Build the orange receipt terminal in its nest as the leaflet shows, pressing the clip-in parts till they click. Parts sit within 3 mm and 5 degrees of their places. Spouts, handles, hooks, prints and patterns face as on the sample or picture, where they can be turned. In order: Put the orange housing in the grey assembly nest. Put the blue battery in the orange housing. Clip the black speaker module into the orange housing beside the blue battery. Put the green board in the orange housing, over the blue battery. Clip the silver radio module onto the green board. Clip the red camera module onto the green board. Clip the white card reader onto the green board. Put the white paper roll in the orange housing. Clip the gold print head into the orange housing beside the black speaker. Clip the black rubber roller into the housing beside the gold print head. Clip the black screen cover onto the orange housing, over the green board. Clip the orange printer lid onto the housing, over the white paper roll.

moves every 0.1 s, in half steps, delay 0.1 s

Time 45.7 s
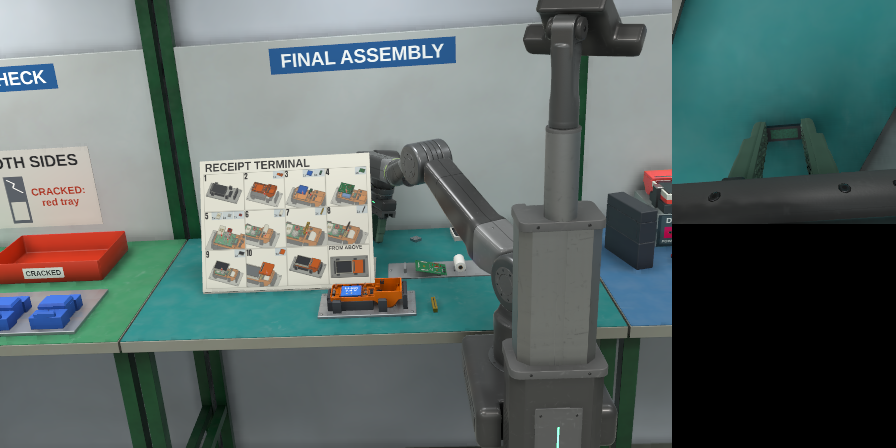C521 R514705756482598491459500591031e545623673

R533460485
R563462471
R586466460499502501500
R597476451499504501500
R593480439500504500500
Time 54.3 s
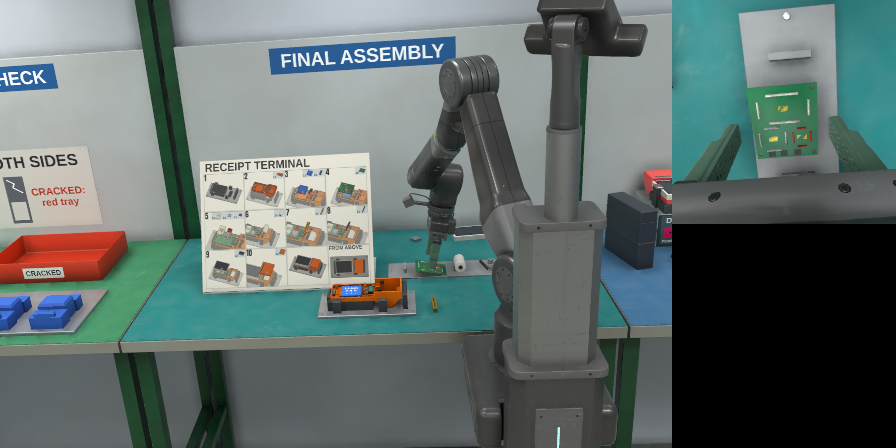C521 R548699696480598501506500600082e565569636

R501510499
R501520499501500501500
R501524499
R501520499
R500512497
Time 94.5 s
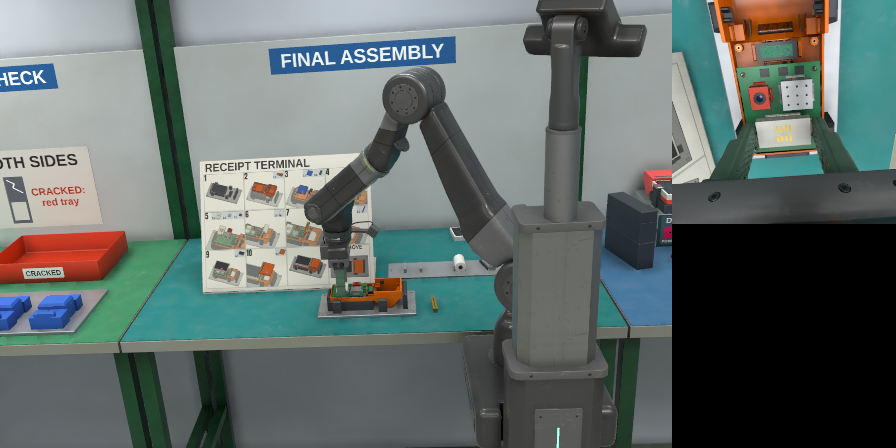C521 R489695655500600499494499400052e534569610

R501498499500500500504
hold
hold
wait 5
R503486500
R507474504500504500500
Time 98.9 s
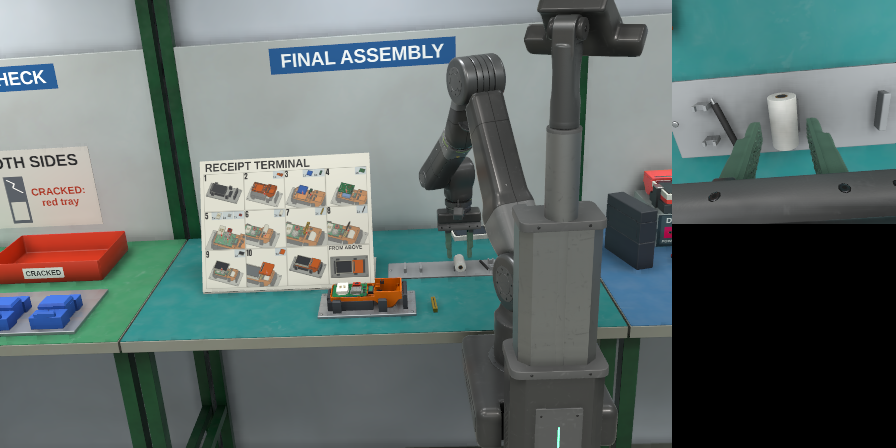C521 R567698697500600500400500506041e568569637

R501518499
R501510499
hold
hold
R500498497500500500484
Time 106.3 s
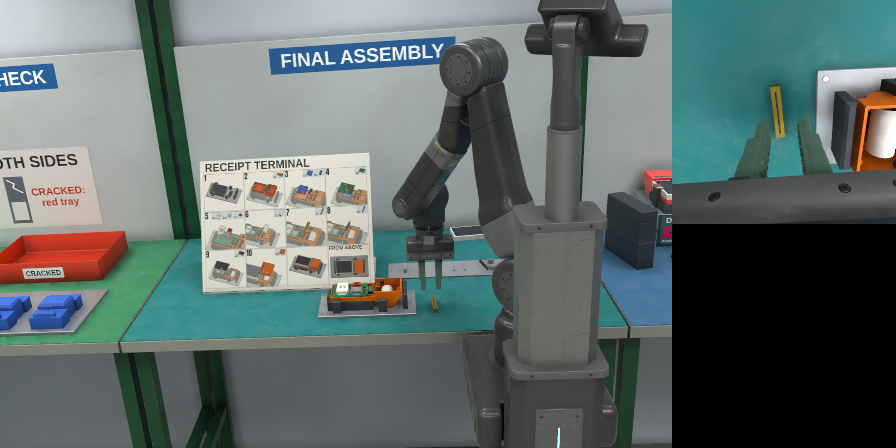C521 R543696647500600500400500503025e561557605

R504514498
hold
hold
hold
R500510500
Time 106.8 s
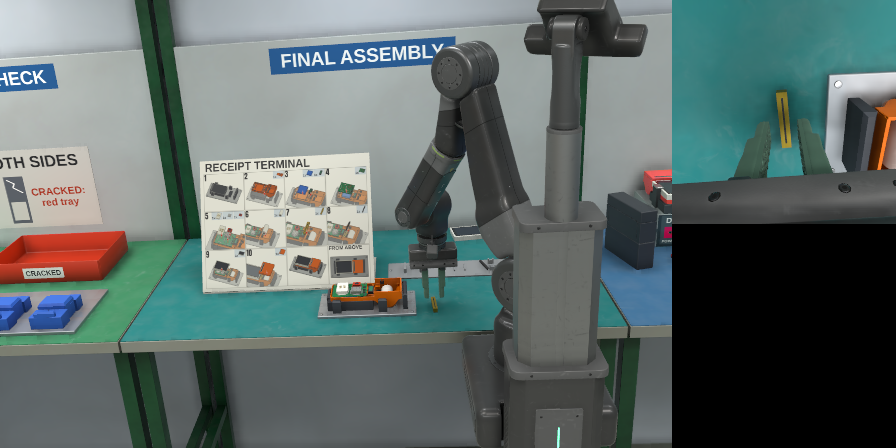C521 R544700647500600500400500502025e558559608

R500520500
R501524499
R501520499
hold
R500502500
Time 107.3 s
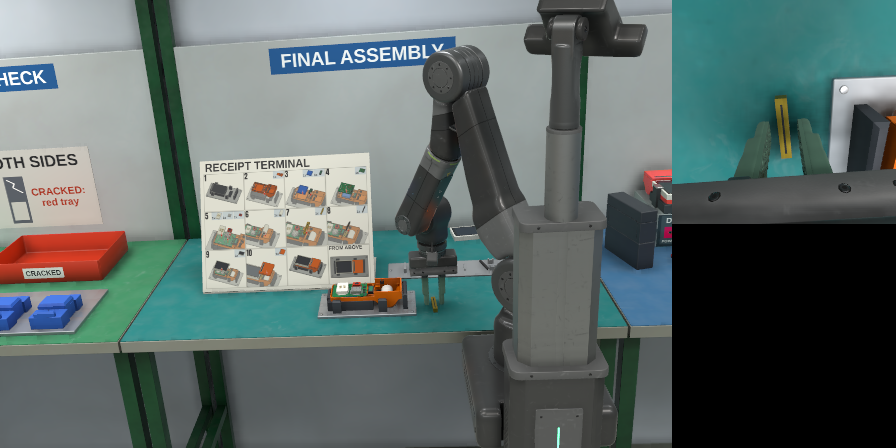C521 R544705647500600500400500502025e554561612

hold
R501500499500500500475
hold
hold
hold
hold
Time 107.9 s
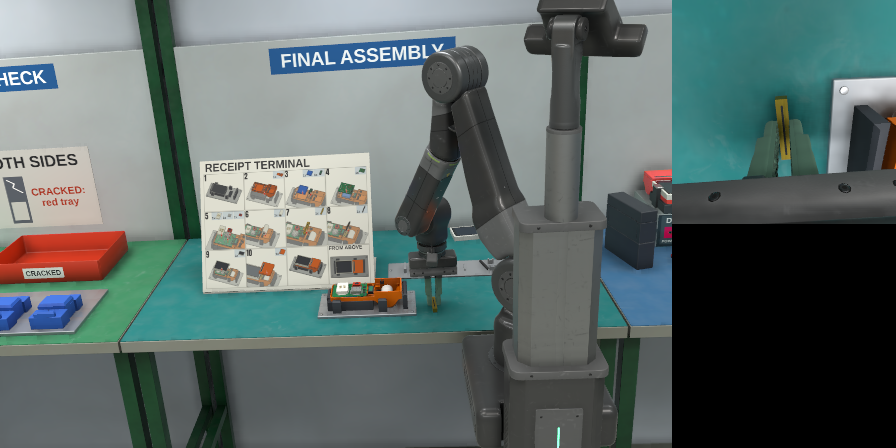C521 R544705646500600500400500502009e554561612

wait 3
R501486501
R501468501
R497440500
R489420500
R461422507
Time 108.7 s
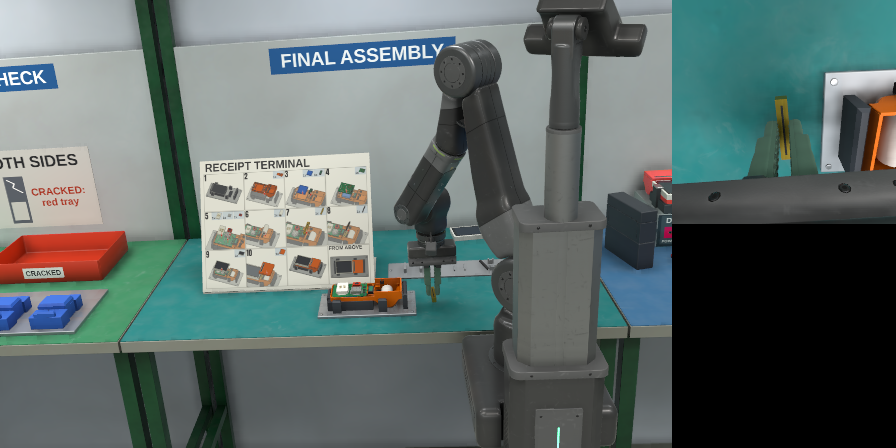C521 R543696647500600500400500502009e559558607

R427440514500502500500
R402466518500504500500
R395486519499504501500
R400500519499504501500
R414506516
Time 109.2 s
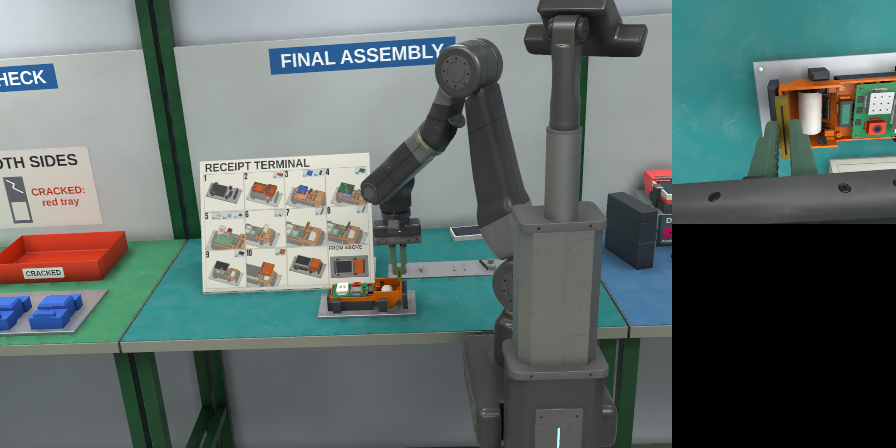C521 R521685651500600500400500505009e559557601

R442514509501502501500
R472518504
R490512502
R499504501
hold
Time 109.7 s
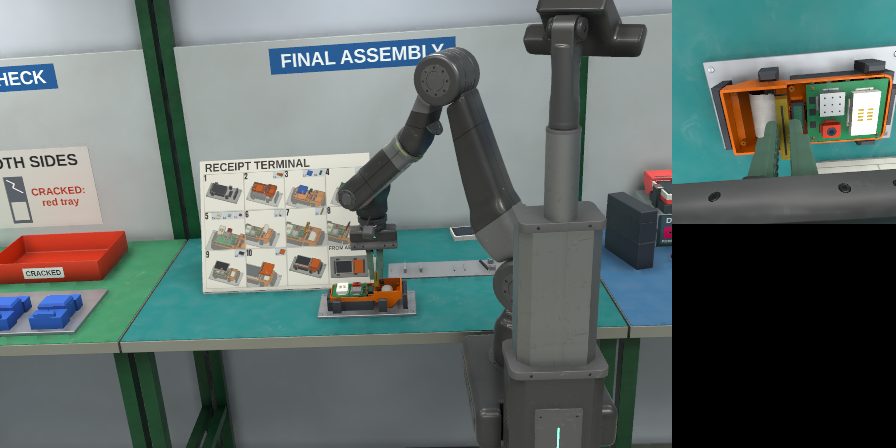C521 R510688653500600500400500506009e549561605

hold
R504508498
R504516498
R503524500
R503528500
R503528500
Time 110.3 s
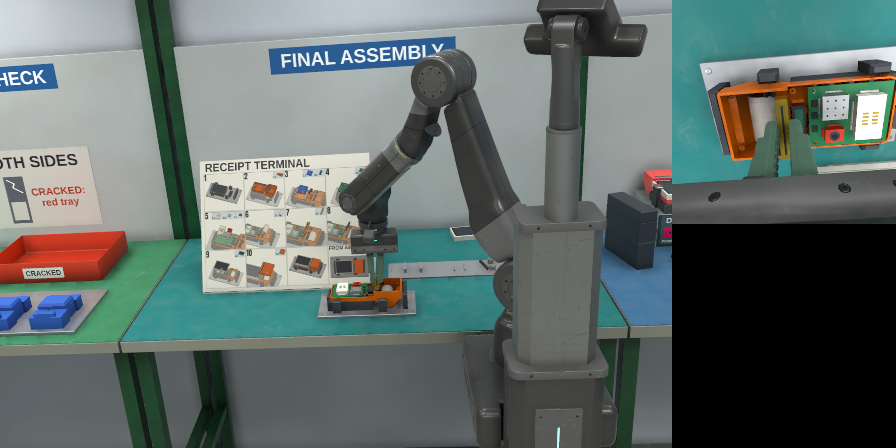C521 R510692653500600500400500506009e547562607

R503526500
R501524499
R501530499
R501528499
hold
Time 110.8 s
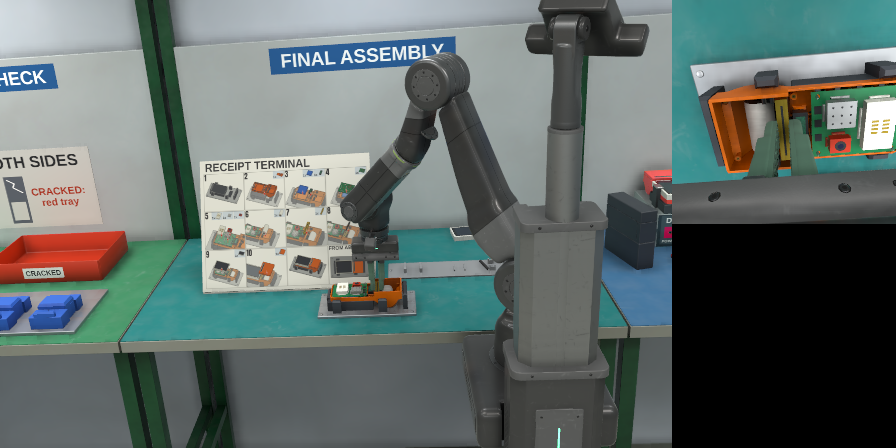C521 R510696653499600501400499506009e545563609

hold
R503528500497500497510
R503528500497500497503
R501526499
R501518499
R496512499
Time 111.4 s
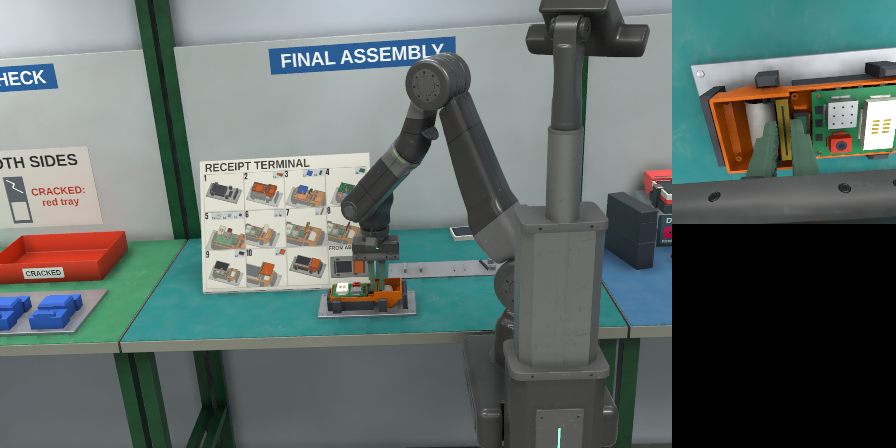C521 R511695653499600500400499506018e545563609

R501504499
R501502499
hold
R500502500
R500502500500500500500
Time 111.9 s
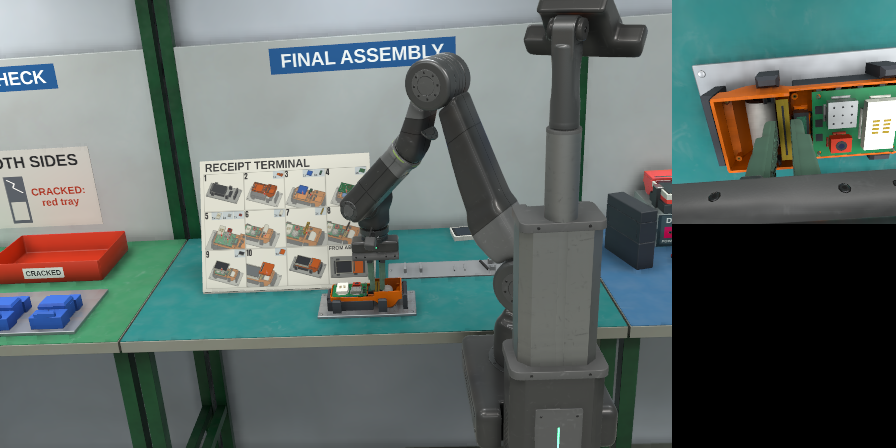C521 R510695653500600500400500506012e545563609

hold
R500496500
R501484499
R504464501
R512446505
R535450519500498500500
R565470536500494500500
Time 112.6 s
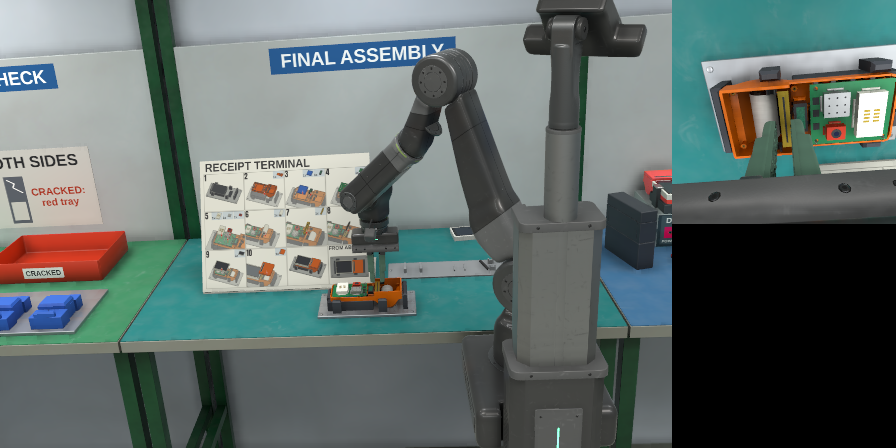C521 R511689654500600500400500506012e550561606

R587490548500490500503
R594502552500490500500
R594506555501490499500
R594506555501490499500
R595506553501490499500
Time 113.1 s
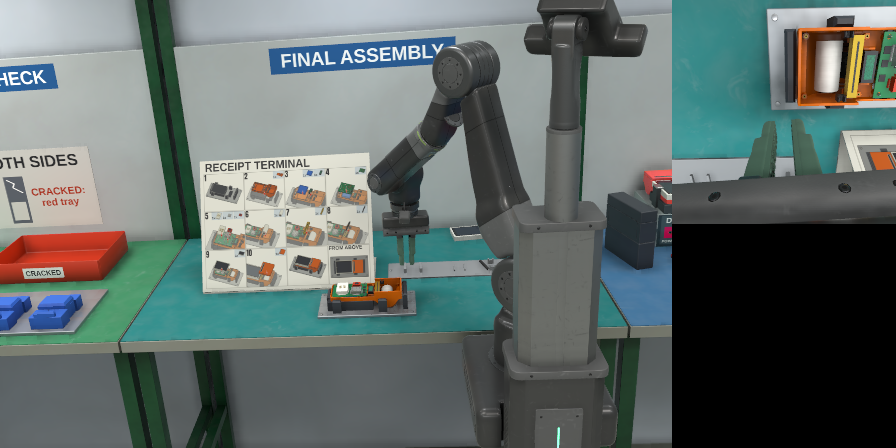C521 R532685666499600500400499499015e560559610

R595506553500492500500
R594506555500492500500
R594506555501490499500
R593508553501490499500
R593508553501490499500
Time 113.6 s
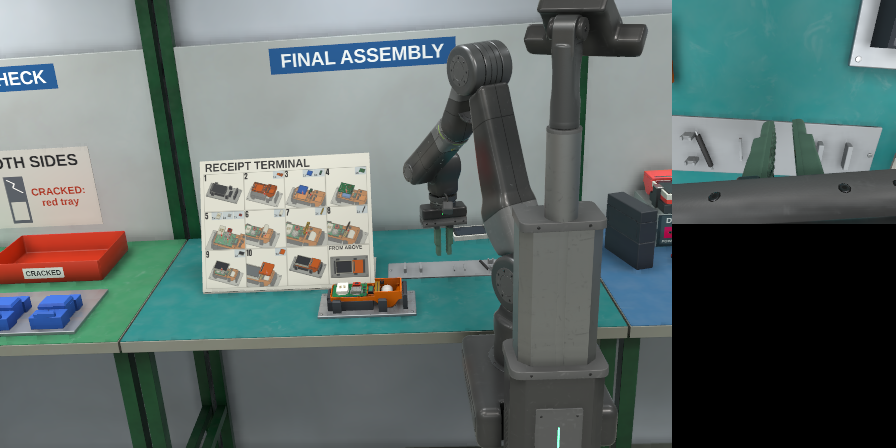C521 R557687680499600499400499490015e568560619

R591508552501490499500
R585510546501492499500
R571520538501494499500
R552536529501494499500
R533540517
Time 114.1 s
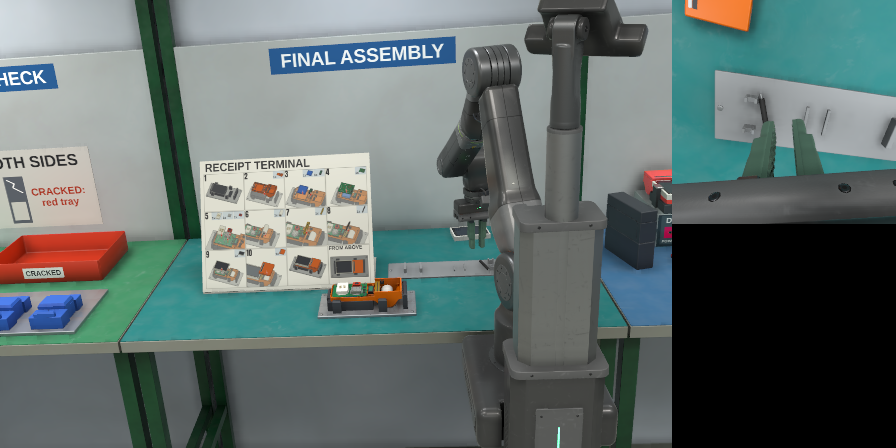C521 R579690693499600500402499482015e576564630

R517536508
R504522501
R500510497
hold
hold
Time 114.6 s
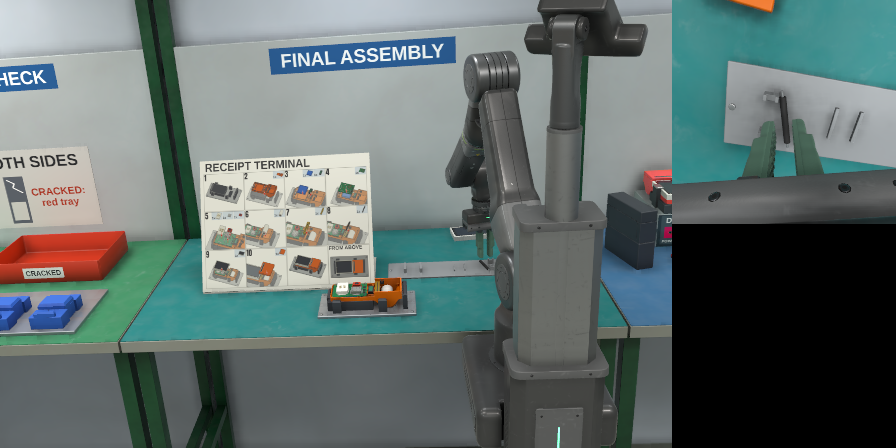C521 R584698696500600500402500481015e577568637

hold
hold
hold
R499498499
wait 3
R500508497
R500516497
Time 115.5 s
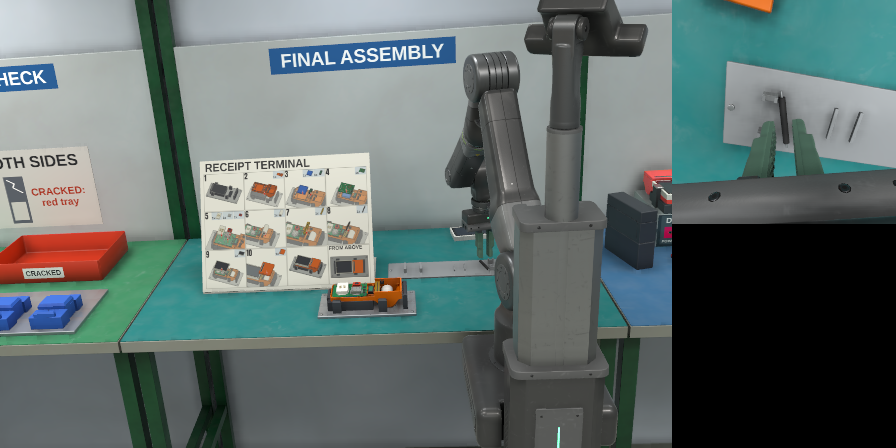C521 R584698696500600500402500481015e576568637

R500522497
R500524497
R500524497
R501518499
R501508499
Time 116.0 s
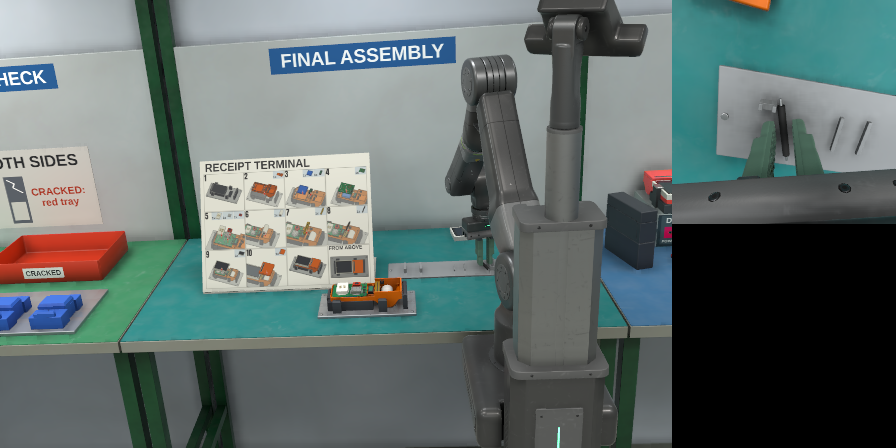C521 R584704696500600500402500481015e576571641

hold
hold
R500500497500500500485
hold
hold
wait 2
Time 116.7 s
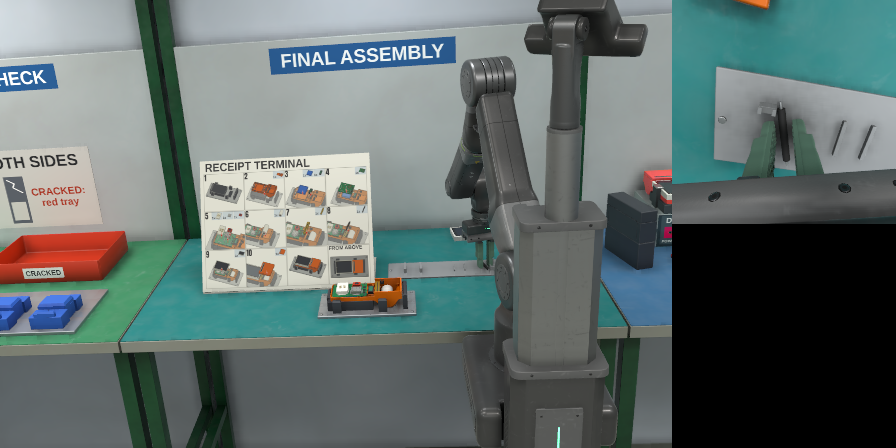C521 R584705696500600500402500481007e576572642

hold
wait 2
R500484500
R500468500
R496440496
R485422489
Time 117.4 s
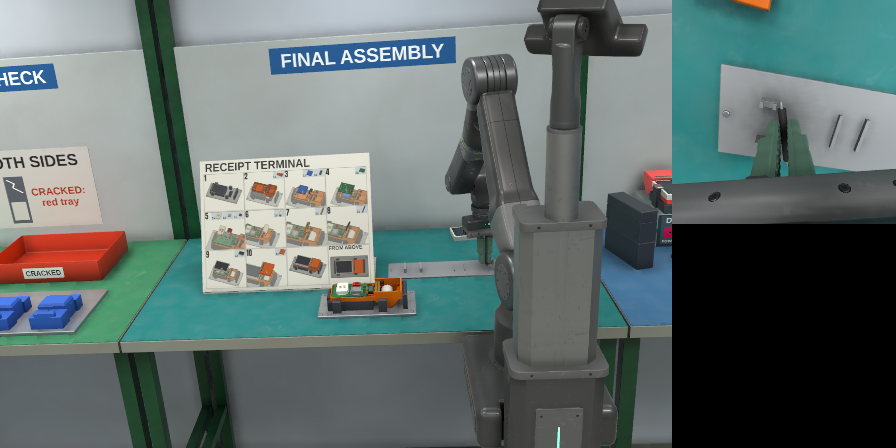C521 R584701696500600500402500481006e576570640

R458428472500504500500
R429452453500508500500
R410476444500510500500
R404490438499510501500
R404496438499510501500
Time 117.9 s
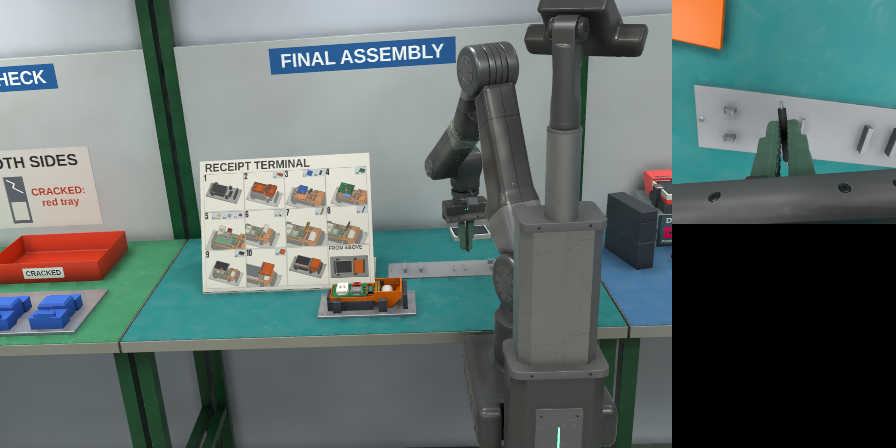C521 R567688686500600501401500486006e572562624

R404496438499510501500
R404496438499510501500
R403496437499510501500
R403496437501510501500
R404498438501510501500
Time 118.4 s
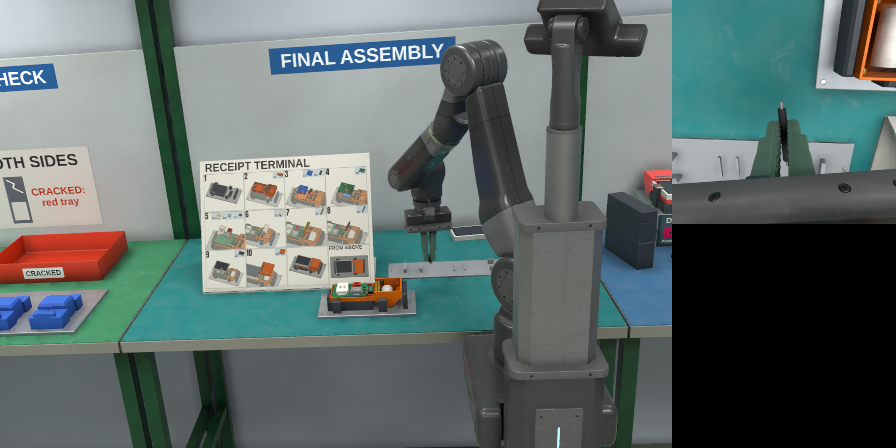C521 R542687670500600500400500496006e563559613

R404498438499510501500
R404498441499510501500
R415502448499510501500
R431508457499508501500
R454516471
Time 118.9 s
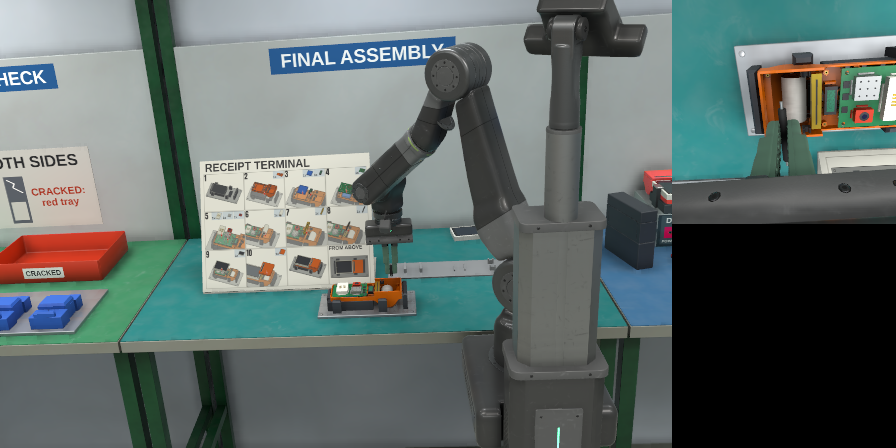C521 R517687654501600500400500505006e555559605

R475520483500502503500
R493514493
hold
hold
hold
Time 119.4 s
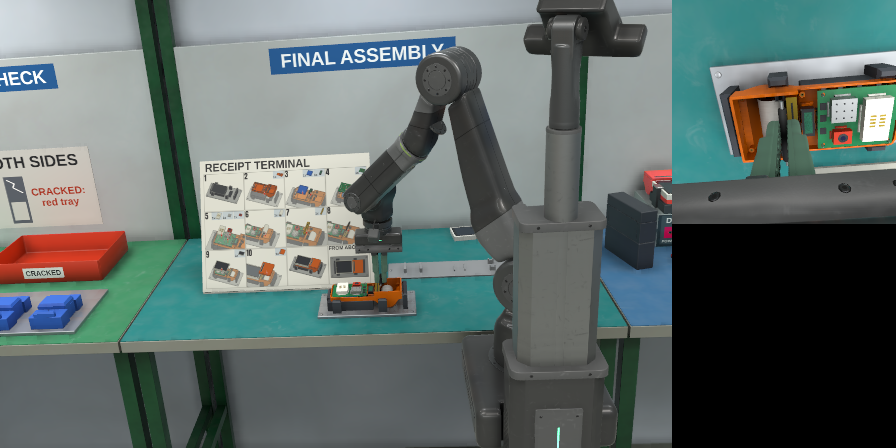C521 R512690651499600500400499506006e550560605

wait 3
R503498500
hold
hold
R503500500
hold
R503502500
R503508500
R504512498
R501514499
R501514499
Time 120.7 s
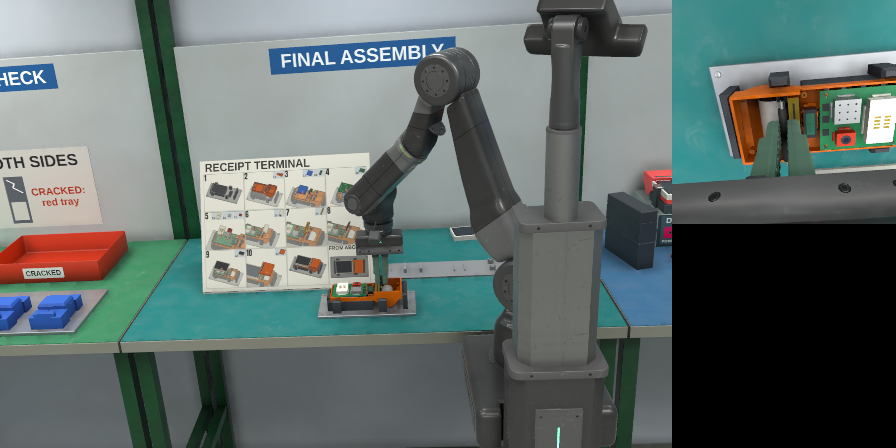C521 R513692651500600500400500506006e549561606

R501512499
R503508500
hold
hold
hold
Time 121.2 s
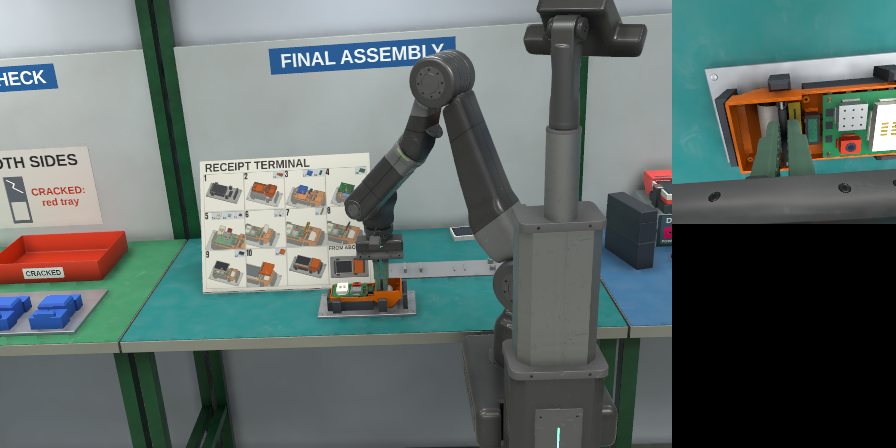C521 R513694651499600500400499506006e547562607

R501500499500500500510
R501500499500500500504
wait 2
R503496500
R503488500
R502486504
